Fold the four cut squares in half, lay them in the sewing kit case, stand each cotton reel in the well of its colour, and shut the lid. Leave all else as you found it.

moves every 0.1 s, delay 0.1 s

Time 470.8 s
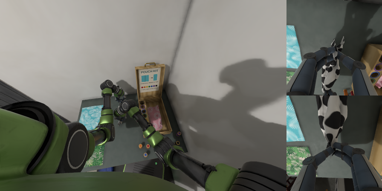C555 R453698329491600499599509514000t500492645i512506645m488506645e530649264 L448698376500600500599500515000t500509645i512494645m488494645e443652288

R526489487 L525488487
R527490487 L525490487
R527491487 L526492487
R528492487500500499500 L526492488
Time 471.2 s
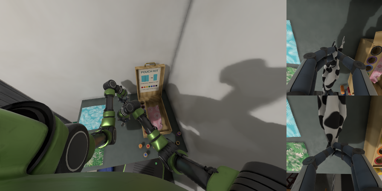C555 R462694325491600499599509514000t500492645i512506645m488506645e535652259 L456694372499600500599501515000t500509645i512494645m488494645e445654284

R528493488500500498500 L527493489
R528494489 L527494489500500499500
R529495489500500497500 L528494489
R529495490500500497500 L528495490
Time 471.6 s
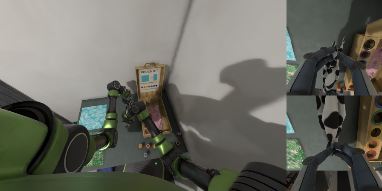C555 R470692321492600499599508514000t500492645i512506645m488506645e540654254 L463693369499600500599501515000t500509645i512494645m488494645e448655281

R529496490500500496500 L529495491
R529497491500500496500 L529496491
R527497492501500496500 L527497492
R524498492501500496500 L524498493
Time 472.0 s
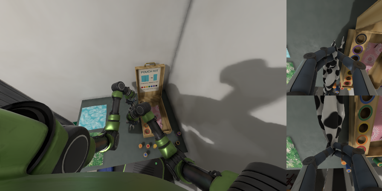C555 R480691318496600500599504514000t500492645i512506645m488506645e544656249 L473691366500600500599500515000t500509645i512494645m488494645e449655279

R518499494 L518498494
R513499496500500498500 L513499496
L507499497
R503499499
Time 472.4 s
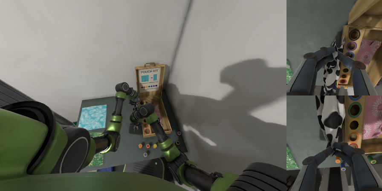C555 R487691316499600500599501514000t500492645i512506645m488506645e547657246 L480691364500600500599500515000t500509645i512494645m488494645e451656278

hold
hold
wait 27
R502500499 L502500499
R505500499 L504501500
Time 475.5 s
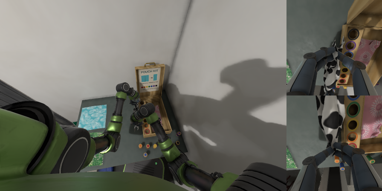C555 R488690316500600500599500514000t500492645i512506645m488506645e547657246 L481691364500600500599500515000t500509645i512494645m488494645e451656278

R509501500 L509502500
R513502500 L513503501
R517503501 L518504501
R520503501 L520504502
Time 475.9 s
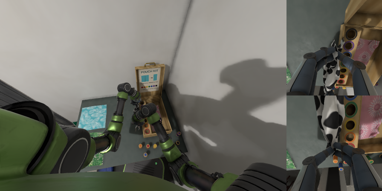C555 R491691317500600500599500514000t500492645i512506645m488506645e548657246 L484692364500600500599500515000t500509645i512494645m488494645e452655279

R522503501 L522505502
R523503502 L522505502
R523503502 L523505502501500500500
R523504503 L522505502
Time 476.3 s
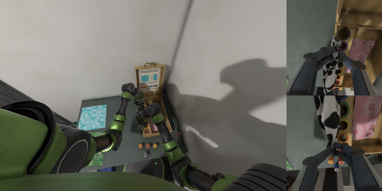C555 R498692318499600500599501514000t500492645i512506645m488506645e550657244 L491693365500600500599500515000t500509645i512494645m488494645e453655280

R523504502 L522505502
R523504502 L522504503
R523503502 L522504502
R523503503 L521504502
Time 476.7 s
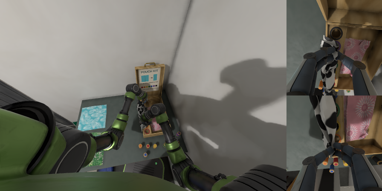C555 R505694319499600500599501514000t500492645i512506645m488506645e551658242 L498695366500600500599500515000t500509645i512494645m488494645e455654282

R522504502 L521505502
R522505502500500499500 L521506503
R522506502 L521507502
R522507502 L521507502
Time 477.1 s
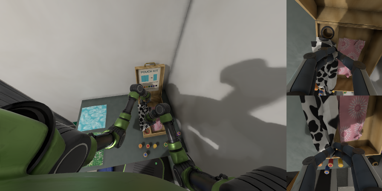C555 R512695320500600500599500514000t500492645i512506645m488506645e553658241 L505697367500600500599500515000t500509645i512494645m488494645e458653284

R522508502500500499500 L520508502
R521509502501500498500 L521508502
R520510502 L520509502
R519511502501500498500 L519510501
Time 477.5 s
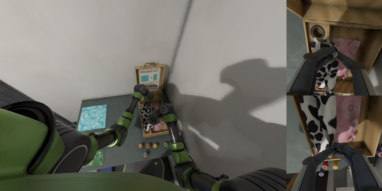C555 R520698321501600500599499514000t500492645i512506645m488506645e553658240 L512700368500600500599500515000t500509645i512494645m488494645e460652286

R519512502500500498500 L518511502
R519512502500500497500 L518511502
R518513502 L517512502
R518513502501500498500 L516513501
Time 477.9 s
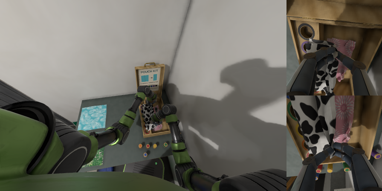C555 R526702322503600500599497514000t500492645i512506645m488506645e554658239 L518704369500600500599500515000t500509645i512494645m488494645e463651288

R517514502501500498500 L515513501
R517515502501500498500 L515514501
R516516501500500497500 L514515501
R515517501500500497500 L514516501
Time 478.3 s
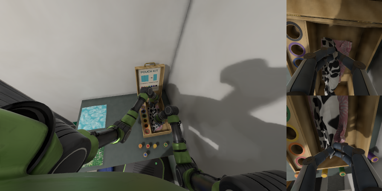C555 R532707323505600501599495514000t500492645i512506645m488506645e554658239 L523709370500600500599500515000t500509645i512494645m488494645e465650290

R514517501 L513516501
R513518501501500497500 L512516501
R512518501501500497500 L511517501
R511519501501500497500 L510516501
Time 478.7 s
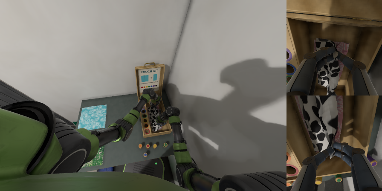C555 R537713323508600501599492514000t500492645i512506645m488506645e555658239 L527715370500600500599500515000t500509645i512494645m488494645e468648292

R510518501501500497500 L508516500
R508518500 L506515500
R506515500500500498500 L505513499
R504513499 L504511499
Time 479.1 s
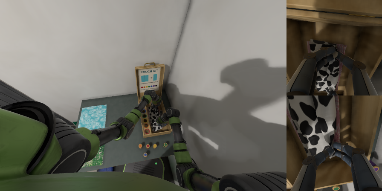C555 R540719324511599502598489514000t500492645i512506645m488506645e555658239 L530719371500600500599500515000t500509645i512494645m488494645e470647295

R502509500 L502508499
R501506500 L501505499
hold
L500501500
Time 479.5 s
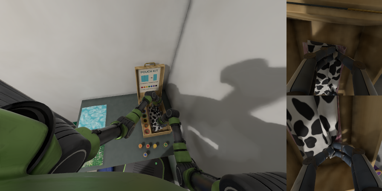C555 R541723324512599502598488514000t500492645i512506645m488506645e555658239 L531723371500600500599500515000t500509645i512494645m488494645e471646296

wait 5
R499500499 L499499499
hold
hold
L499499499
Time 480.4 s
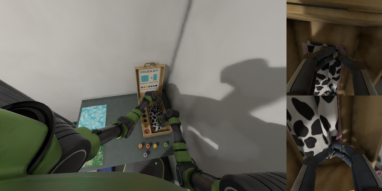C555 R541723324512599502598488514000t500492645i512506645m488506645e555658239 L531723371500600500599500515000t500509645i512494645m488494645e471646296

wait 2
Rt500489501i500513502m500513502 Lt500511500i500487502m500487501
Rt500486501i500516502m500516502 Lt500514500i500484502m500484501
Rt500485501i500514502 Lt500512500i500486502m500487501
Rt500489500i500504500m500505500 Lt500504501i500495501m500496501
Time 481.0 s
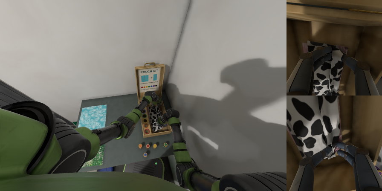C555 R541723324512599502598488514018t500482645i512517647m488517647e555658239 L531723371500600500599500515019t500519645i512483646m488483646e471646296

Lt500499500i500501500
Rt500496500m500498499 Lm500502500
Rt500499501 Lt500499500
Rt500501501i500499500m500499500 Lm500501500
Rt500502501
Rt500502500
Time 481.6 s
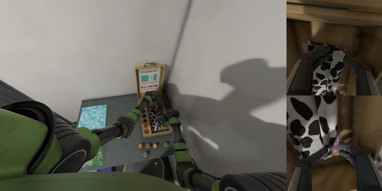C555 R541723324512599502598488514025t500477646i512518647m488519647e555658239 L531723371500600500599500515021t500520646i512482647m488482647e471646296

Rt500502500
Rt500503500
hold
Rt500503500
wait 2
L500499499500500499500
R500500499501500499500 L500499499500500497500
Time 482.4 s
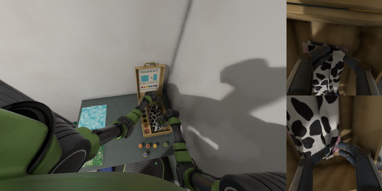C555 R541723324512599502598488514020t500481646i512518647m488518647e555658239 L531723371500600500599500515021t500520646i512482647m488482647e471646296

R500500499501500497500 L500499499501500495500
R500499499501500496500 L501498499501500492500
R501497500501500495500 L502497499502500490500
R502496500501500494500 L503496500502500488500
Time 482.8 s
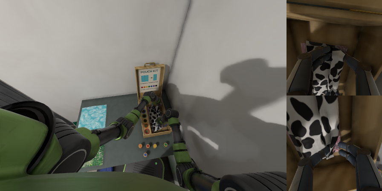C555 R541723324515599502598485514020t500481645i512518647m488518647e555658239 L531723371506600501599494515021t500520646i512482647m488482647e470647295

R502495500501500493500 L504495500502500488500
R502495500501500492500 L505495500502500488500
R503494500501500491500 L506494500502500488500
R504493500502500491500 L507493500502500488500
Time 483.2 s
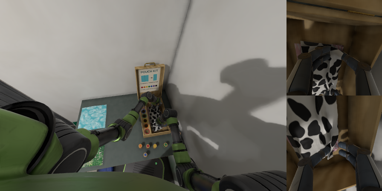C555 R542721324523597503596477514020t500481646i512518647m488518647e554658239 L533721371520598503597480514021t500520646i512482647m488482647e467648293

R504491500502500491500 L507491500502500489500
R505490499501500493500 L507489500501500490500
R505488499501500495500 L507487501501500493500
R505486499500500497500 L506486500
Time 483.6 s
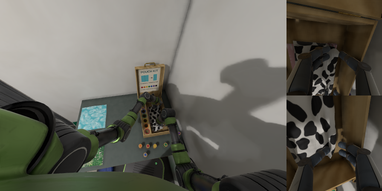C555 R544718325532595505594468514020t500481646i512518647m488518647e554658238 L536719372532595505594468514021t500520646i512482647m488482647e465649291

R505485500 L505485500
R504484500 L503484499
R502483500 L502483499
R501483500500500501500 L500483499500500502500
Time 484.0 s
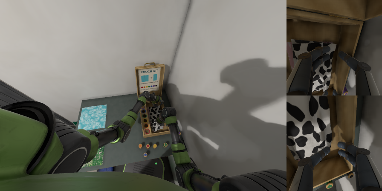C555 R545714325533594505593466514019t500481646i512517646m488517646e554658238 L538714372534594505593466514021t500520646i512482647m488482647e465650291

R499483499500500503500 L499483499500500504500
R498484499499500505500 L498483499499500505500
R496485498499500506500 L497484499499500506500
R496488499499500506500 L497487499499500505500
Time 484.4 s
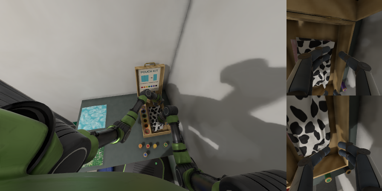C555 R545709325531595505594469514019t500481646i512518646m488518646e554658239 L538709372531595505594469514021t500520646i512482647m488482647e465650290

R497492499 L497491499499500504500
R498495499 L498495499
R499497499500500501500 L499497499500500501500
R499499499
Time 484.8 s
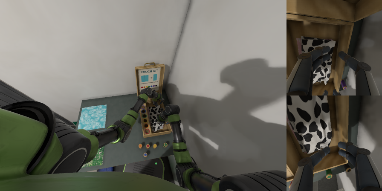C555 R544706324526596504595474514019t500481646i512518646m488518646e554658239 L537706372526597504595474514021t500520646i512482647m488482647e465650291

hold
hold
R500497499 L499497499
R500490499e500491501 L499491499e500491501
R500481499e500482501 L499481499e501482501
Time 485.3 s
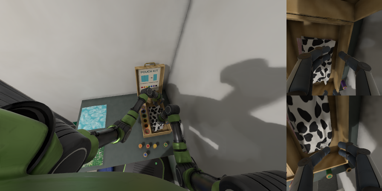C555 R544706324525597504596474514019t500481646i512518646m488518646e554658239 L537705372526597504595474514021t500520646i512482647m488482647e465650291

R499473499e500475502 L500473499e501474502
R499469499e500473502 L500469499e501472501
R499470499e500473502 L500469499e501472501
R500474499e500473501 L500474499e501472502
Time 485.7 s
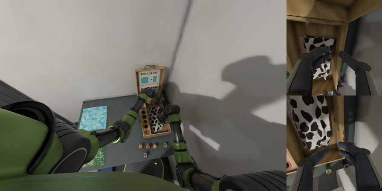C555 R544705324525597504596474514019t500481646i512518646m488518646e554658239 L536705372526597504595474514021t500520646i512482647m488482647e465650290

R500483499e500478501 L500483499e501477502
hold
R500498499 L499497499
hold
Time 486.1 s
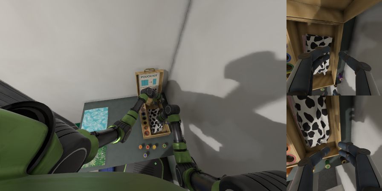C555 R544706324525597504596474514019t500481646i512518646m488518646e554658239 L537706372526597504595474514021t500520646i512482647m488482647e465650291

hold
hold
R497499499500500501500t500494500i500506500m500506500 L495499498500500501500t500506500i500494500m500494500
R493499498500500502500t500486500i500514500m500514500 L489499497500500503500t500514500i500486500m500486500
R486499498500500503500t500478500i500522500m500521500 L478499495499500505500t500521500i500478500m500478500
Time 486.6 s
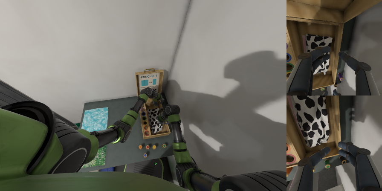C555 R544706324525597504596474514022t500480646i512519647m488519647e554658239 L536706372526597504596474514023t500521646i512481647m488481647e465650290

R479499497499500505500m500518500 L467499493499500507500t500517500
R473500497499500506500m500511500 L457499490499500509500
R468501497499499507500 L449500489499500510500
R465502498499499508500 L445500489498499510500
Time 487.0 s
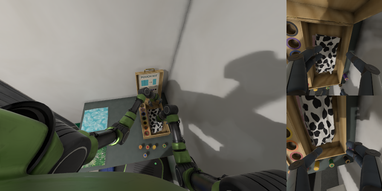C555 R538706324521598503597479514062t500460646i512539647m488539647e554658239 L527706370519598503597481514063t500541646i512461647m488461647e462651287

R465502498499497508500 L443501490498498509500
R465504499498493507500 L444503490498493508500
R466505500498488507500 L444505491498488508500
R467507500498484506500 L448506491498484507500
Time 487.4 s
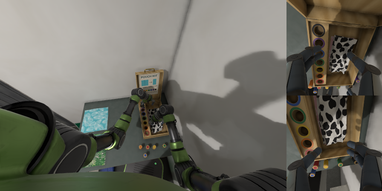C555 R527707324512599502598487518065t500459646i512540646m488540647e553658241 L508706367509600502598491517066t500542646i512459647m488459647e457654282

R468507501499481506500 L451507491498481506500
R468508501499480505500 L452508491499480504500
R467508502499479504500 L451508492499479503500
R465509504499480504500 L448509493499479502500
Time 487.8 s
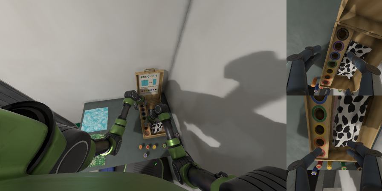C555 R515710324506600502593494537065t500458646i512540646m488540647e551657246 L491709364502600500593498537066t500542646i512459647m488459647e452656274

R463510505498480504500 L447511495500480502500
R463510506498481503500 L449512497500481501500
R466509506499483502500 L454512500500483501500
R474507505499487501500 L465509501500487501500
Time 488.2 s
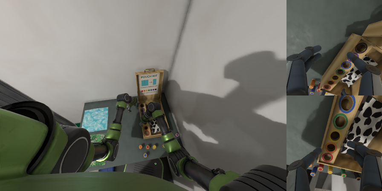C555 R504713326501600501582498557065t500458646i512540646m488540647e547655254 L474712363500600500582500557066t500542646i512459647m488459647e449658267

R482505503499491501500 L477506500500491501500
L488503499
hold
hold
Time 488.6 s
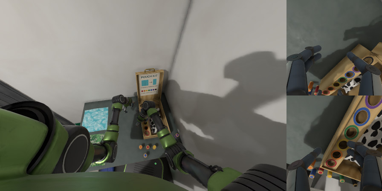C555 R497715327501600500574500567065t500458646i512540646m488540647e543653260 L465715363500600499574500567066t500542646i512459647m488459647e448658265

L500499499
hold
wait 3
L502499499
R501499499
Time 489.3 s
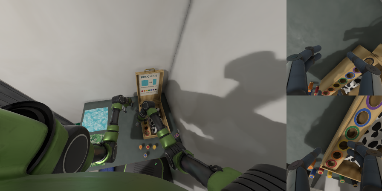C555 R496715328500600500574500567065t500458646i512540646m488540647e543653260 L464715363500600500574501567066t500542646i512459647m488459647e448658265

hold
hold
hold
B500500502
B500500509
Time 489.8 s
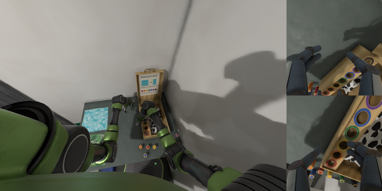C555 R496715328500600500574500567065t500458646i512541646m488540647e543653260 L464715363500600500574501567066t500542646i512459647m488459647e448658265

B500500519
B500500529
B500500538
B500500547
